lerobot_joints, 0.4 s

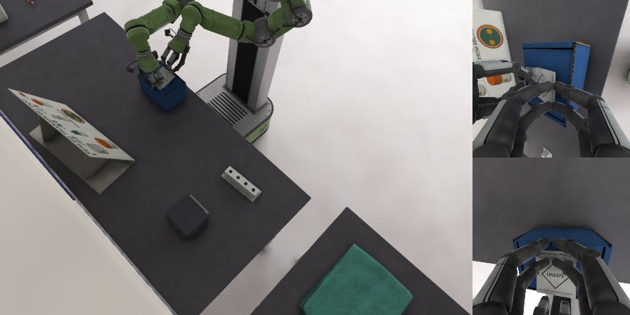R joints -18 7 59 42 145 130 -117, 545 9 125, 0 21 -98, 2 -98 -21, 4, tips 19 -10 146, 18 10 147, -18 8 146, -18 -10 147. L joints -42 -41 72 81 8 -103 72, 453 1 142, 59 3 -81, -81 -2 -59, 0, tips 18 9 143, 18 -5 142, -18 -5 143, -18 8 143. Torso joints 729. Base. Camera 1060 875 1372, -38 -27 -89, -71 70 9
{"right_j1.pos": -18.2, "right_j2.pos": 6.7, "right_j3.pos": 58.9, "right_j4.pos": 42.3, "right_j5.pos": 144.8, "right_j6.pos": 130.3, "right_j7.pos": -116.7, "right_grip.pos": 3, "right_thumb_x.pos": 18.7, "right_thumb_y.pos": -10.2, "right_thumb_z.pos": 146.4, "right_index_x.pos": 18.4, "right_index_y.pos": 10.0, "right_index_z.pos": 146.8, "right_middle_x.pos": -18.4, "right_middle_y.pos": 8.2, "right_middle_z.pos": 146.0, "right_ring_x.pos": -18.4, "right_ring_y.pos": -10.5, "right_ring_z.pos": 146.8, "left_j1.pos": -42.1, "left_j2.pos": -40.9, "left_j3.pos": 72.0, "left_j4.pos": 81.3, "left_j5.pos": 7.9, "left_j6.pos": -103.2, "left_j7.pos": 71.7, "left_grip.pos": 0, "left_thumb_x.pos": 18.1, "left_thumb_y.pos": 9.3, "left_thumb_z.pos": 143.4, "left_index_x.pos": 18.4, "left_index_y.pos": -4.8, "left_index_z.pos": 142.3, "left_middle_x.pos": -18.4, "left_middle_y.pos": -4.6, "left_middle_z.pos": 142.9, "left_ring_x.pos": -18.4, "left_ring_y.pos": 7.6, "left_ring_z.pos": 143.1, "t1.pos": 728.9, "forward.pos": 0.0, "left.pos": 0.0, "turn_left.pos": 0.0}

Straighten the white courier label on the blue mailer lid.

{"right_j1.pos": -18.1, "right_j2.pos": 6.9, "right_j3.pos": 58.0, "right_j4.pos": 42.1, "right_j5.pos": 145.2, "right_j6.pos": 129.5, "right_j7.pos": -116.4, "right_grip.pos": 11, "right_thumb_x.pos": 18.7, "right_thumb_y.pos": -10.4, "right_thumb_z.pos": 146.5, "right_index_x.pos": 18.4, "right_index_y.pos": 19.3, "right_index_z.pos": 150.3, "right_middle_x.pos": -18.4, "right_middle_y.pos": 18.1, "right_middle_z.pos": 150.0, "right_ring_x.pos": -18.4, "right_ring_y.pos": -10.4, "right_ring_z.pos": 146.9, "left_j1.pos": -44.1, "left_j2.pos": -43.5, "left_j3.pos": 71.9, "left_j4.pos": 84.1, "left_j5.pos": 5.8, "left_j6.pos": -102.9, "left_j7.pos": 73.4, "left_grip.pos": 12, "left_thumb_x.pos": 18.1, "left_thumb_y.pos": 15.6, "left_thumb_z.pos": 146.2, "left_index_x.pos": 18.4, "left_index_y.pos": -15.7, "left_index_z.pos": 146.7, "left_middle_x.pos": -18.4, "left_middle_y.pos": -15.7, "left_middle_z.pos": 146.3, "left_ring_x.pos": -18.4, "left_ring_y.pos": 15.7, "left_ring_z.pos": 146.6, "t1.pos": 728.4, "forward.pos": 0.0, "left.pos": -0.1, "turn_left.pos": 0.0}
